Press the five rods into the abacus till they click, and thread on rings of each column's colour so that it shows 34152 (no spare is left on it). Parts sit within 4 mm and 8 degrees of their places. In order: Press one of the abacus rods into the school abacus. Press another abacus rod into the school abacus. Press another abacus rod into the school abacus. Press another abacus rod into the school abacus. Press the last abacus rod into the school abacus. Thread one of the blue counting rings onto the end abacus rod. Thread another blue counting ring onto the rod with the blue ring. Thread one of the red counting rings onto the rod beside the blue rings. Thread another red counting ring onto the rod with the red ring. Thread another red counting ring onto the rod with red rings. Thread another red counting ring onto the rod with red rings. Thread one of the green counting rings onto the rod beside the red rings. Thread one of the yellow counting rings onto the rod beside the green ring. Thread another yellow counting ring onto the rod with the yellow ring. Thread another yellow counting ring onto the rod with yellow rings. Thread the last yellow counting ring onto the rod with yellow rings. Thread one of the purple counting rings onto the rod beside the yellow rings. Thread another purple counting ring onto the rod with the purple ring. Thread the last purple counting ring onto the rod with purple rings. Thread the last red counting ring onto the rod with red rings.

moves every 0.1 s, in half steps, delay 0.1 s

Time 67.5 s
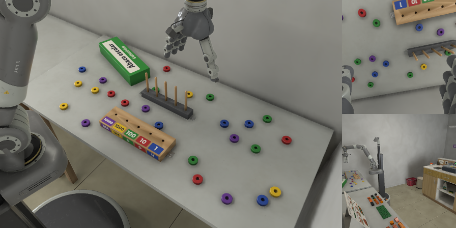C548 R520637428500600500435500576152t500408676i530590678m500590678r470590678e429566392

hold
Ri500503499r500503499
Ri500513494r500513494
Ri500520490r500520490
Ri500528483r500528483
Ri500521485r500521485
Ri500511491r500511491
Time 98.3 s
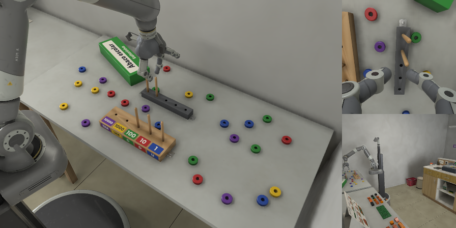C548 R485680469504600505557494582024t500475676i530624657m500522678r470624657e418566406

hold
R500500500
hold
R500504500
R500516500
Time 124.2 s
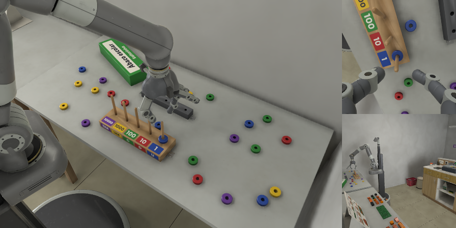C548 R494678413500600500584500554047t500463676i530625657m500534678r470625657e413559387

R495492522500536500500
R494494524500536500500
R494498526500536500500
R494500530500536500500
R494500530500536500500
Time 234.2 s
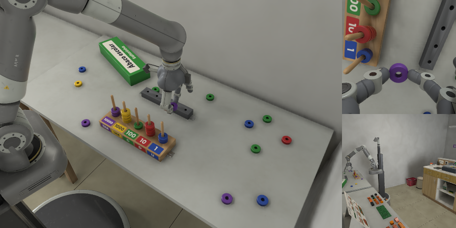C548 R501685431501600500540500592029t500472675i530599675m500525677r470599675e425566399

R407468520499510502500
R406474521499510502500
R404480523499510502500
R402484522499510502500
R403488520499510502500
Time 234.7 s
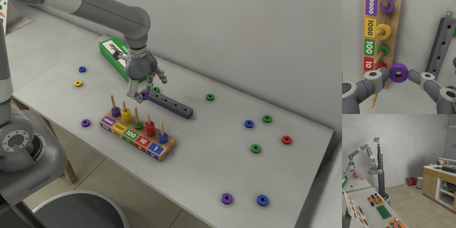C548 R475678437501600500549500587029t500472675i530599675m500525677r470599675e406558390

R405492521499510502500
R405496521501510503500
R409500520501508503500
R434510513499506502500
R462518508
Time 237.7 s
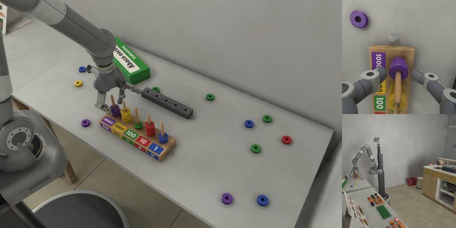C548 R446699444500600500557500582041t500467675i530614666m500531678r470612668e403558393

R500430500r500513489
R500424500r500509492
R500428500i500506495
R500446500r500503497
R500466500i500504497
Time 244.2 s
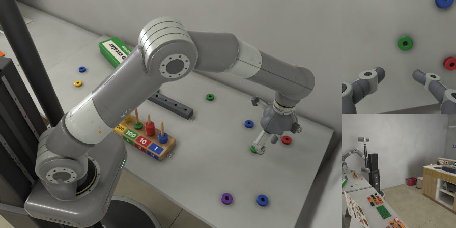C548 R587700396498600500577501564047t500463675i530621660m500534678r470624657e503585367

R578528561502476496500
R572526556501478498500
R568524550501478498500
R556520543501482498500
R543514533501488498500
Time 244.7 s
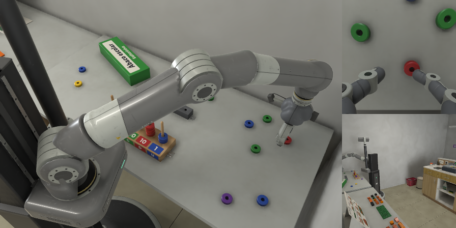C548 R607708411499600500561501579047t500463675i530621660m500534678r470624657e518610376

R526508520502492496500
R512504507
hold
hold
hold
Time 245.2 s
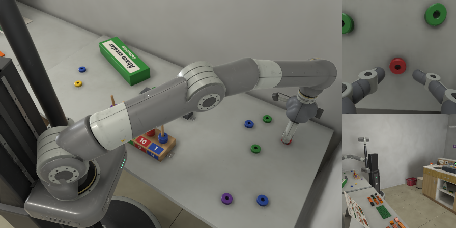C548 R612709415500600500557500582047t500463675i530621660m500534678r470624657e522621380

R499510497
R499522497
R498530499
R498530499t500503500i500504496m500496500
R498522499t500504500m500495500
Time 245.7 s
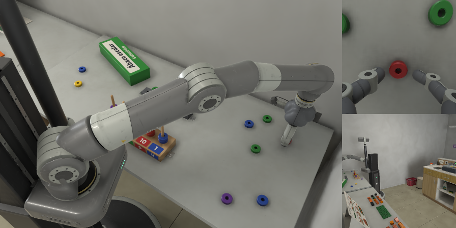C548 R612715415500600500557500582047t500463675i530621660m500534678r470624657e522622379

R500512500t500504500
R500504500t500504500i500504496m500495500
Rt500504500m500495500
Rt500504500
Rt500504500m500495500
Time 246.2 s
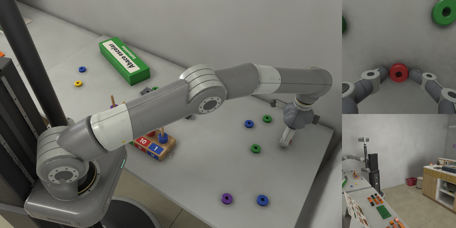C548 R612717415500600500557500582035t500468675i530620661m500527678r470624657e523623379

Rt500504500m500495500
Rt500500501m500499500
Rt500506498i500503497m500490496r500497503
Rt500512496i500499500m500480493r500493506
R500500500t500517494i500496503m500475490r500493506
R497484501i500495504r500492506
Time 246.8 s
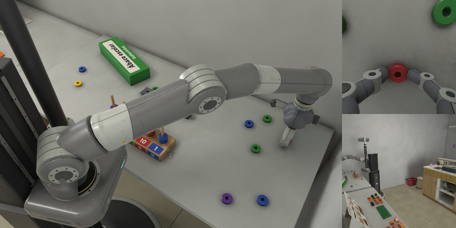C548 R612717414500600500557500582029t500471675i530616664m500523677r470620661e523623379

R491466501t500517495i500496503m500476491r500492506
R465456501i500497502r500492506
R439456500r500492505
R421458502i500499501m500475490r500492505
R410462501r500492505
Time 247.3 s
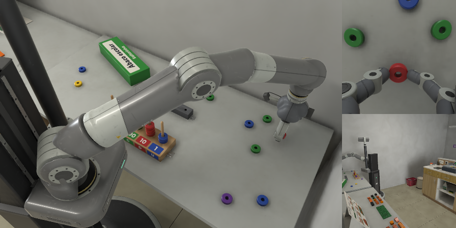C548 R602707415501600501557499582028t500472675i530607671m500523677r470608669e518609378

R407464500r500492505
R405464499
R404464501
R406464502
R406464502
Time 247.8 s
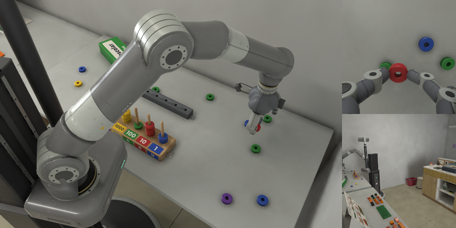C548 R576697416501600501557499582028t500472675i530608670m500523677r470599675e500585374

R406464502
R407466500
R409466501
R406464502
R406464502
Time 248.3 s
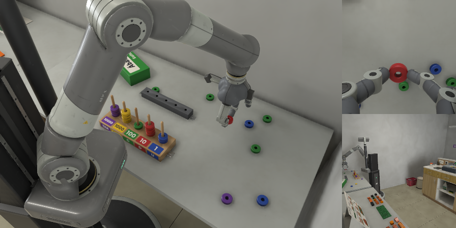C548 R550688416501600501557499582028t500472675i530608670m500523677r470599675e481569370

R406466502
R406470502
R403474503
R403478503
R402482502
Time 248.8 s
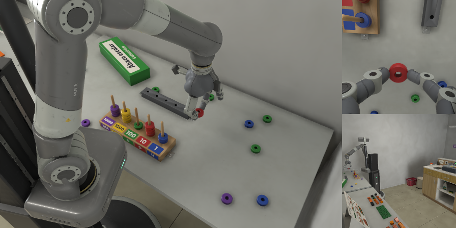C548 R524680417501600501557499582028t500472675i530608670m500523677r470599675e459559364

R402486502
R402490502
R402496502
R402498502
R406500502
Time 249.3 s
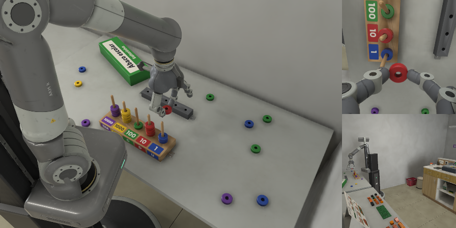C548 R496677418501600501557499582028t500472675i530608670m500523677r470599675e439556358

R430508501
R458516502
R482514501
R496504500499500502500
R500500500
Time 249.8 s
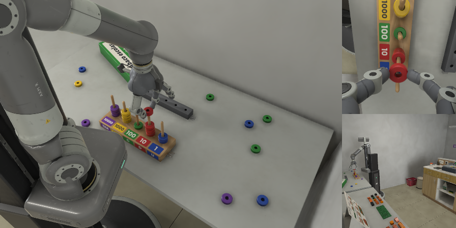C548 R482679418501600500557499582028t500472675i530608670m500523677r470599675e431555354

R500500500
hold
R499506502
R501516503
R501520503
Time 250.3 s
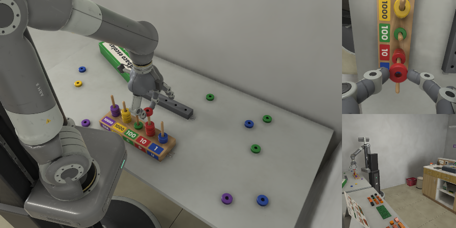C548 R482680419500600500557500582028t500472675i530608670m500523677r470599675e431555354

R500520500
R500528500
R500540500
R502546501
R500544500t500514495m500479492
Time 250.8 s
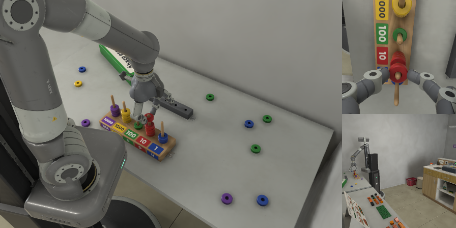C548 R483689419500600500557500582028t500472675i530608670m500523677r470599675e437555358

R498528499t500506498m500491497
R500514500t500499500m500501500
Rt500498500m500502500
R501500498t500497500m500502500
Rt500496500m500503500
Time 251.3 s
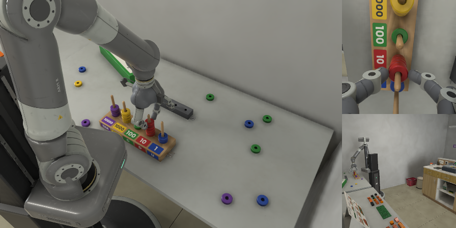C548 R483695419500600500557500582033t500470675i530608670m500526678r470599675e443556361

Rm500503500
Rt500498500i500505497m500504500r500507496
R500486500t500491500i500509494m500511500r500514491
R500466500t500498500i500511491m500504500r500519487
R498438499t500491500i500510492m500510500
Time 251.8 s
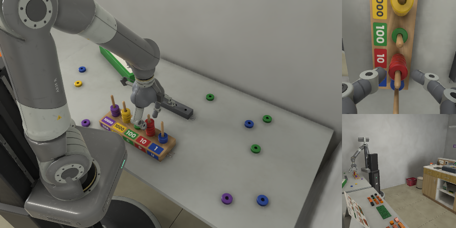C548 R483692419500600500557500582047t500463675i530613666m500534678r470608669e442556360

R499414502t500485500i500509493m500515500r500512491
R491406516t500477500m500523500r500507494
R480410533t500477500i500502498m500522500r500505496
R469426554i500502498
R460442570i500503497r500504496
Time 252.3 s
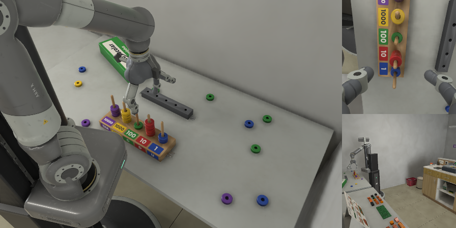C548 R480669424501600501557499582095t500441676i530622660m500558678r470622659e428555352

R454452578r500502498
R453456580i500504496
R454456578m500501500r500503497
R456458575r500503497
R463466563
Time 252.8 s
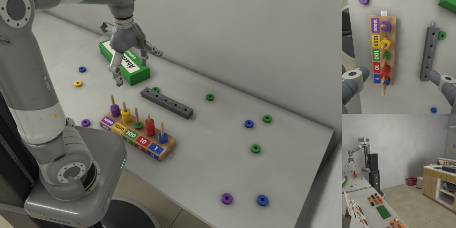C548 R468656445501600500557500582104t500435676i530622660m500563678r470623659e433555357

R473476543
R486486522
hold
hold
hold
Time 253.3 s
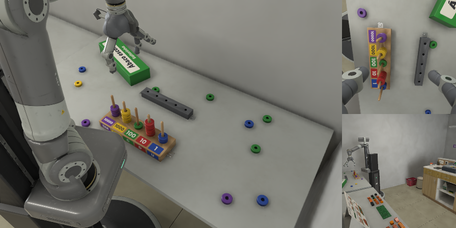C548 R463652454500600500557500582104t500435676i530622660m500563678r470622659e438556362

hold
hold
hold
hold
hold
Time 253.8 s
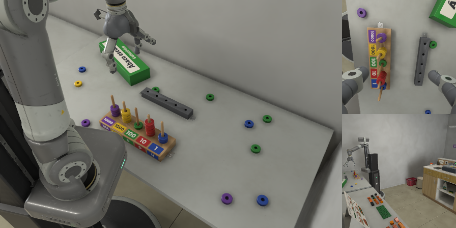C548 R463652453500600500557500582104t500435676i530622660m500563678r470622659e438556362

hold
hold
hold
hold
hold
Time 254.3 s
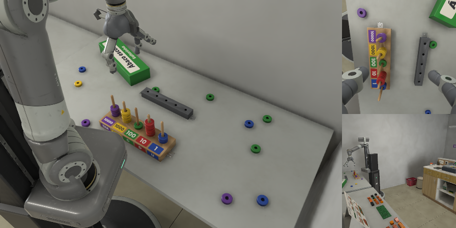C548 R463652453500600500557500582104t500435676i530622660m500563678r470622659e438556361

done
